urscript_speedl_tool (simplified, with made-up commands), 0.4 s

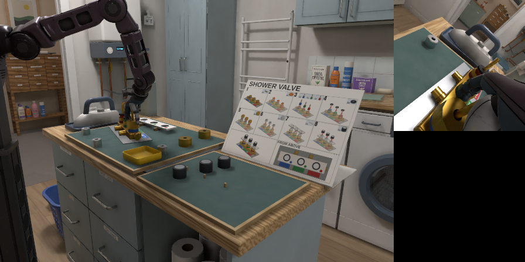R -265 283 1184, 0 100 0, -60 0 80, 66, tips 9 0 104, 20 77 105, 6 80 105, -8 35 49, -19 34 45. Base. Camera 372, 0 27 96, 100 0 0

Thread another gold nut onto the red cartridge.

speedl(in_tool([-0.001, 0.001, -0.016, 0.00, 0.00, -0.74]), a=5)
rq_move(66)
set_thumb([0.004, 0.006, -0.001])
set_index([0.000, 0.000, 0.000])
set_middle([0.000, -0.005, -0.001])
set_ring([0.000, -0.001, 0.009])
set_little([0.002, -0.002, 0.006])
set_base([0.000, 0.000, 0.000])
